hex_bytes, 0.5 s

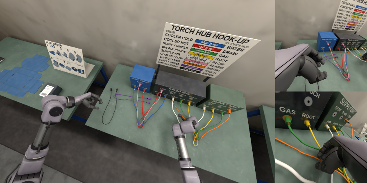R 402 847 144, -1 100 7, 92 -2 39, 17, tips 15 31 124, 22 63 125, 5 62 125, -11 40 66, -27 38 59. L -242 595 198, 63 72 -29, -27 -14 -95, 22, tips 15 -28 124, 22 -66 126, 5 -66 125, -11 -40 66, -27 -38 59. Base. Head 0 64. Camera 874, 0 90 44, 100 0 0

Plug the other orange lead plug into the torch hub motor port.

7F4845880800800800D1C8008008007FC7F37FF80080D80A800800800800800800800800800800800800C3F800800800800800800800800800800800800800800800800800800800800
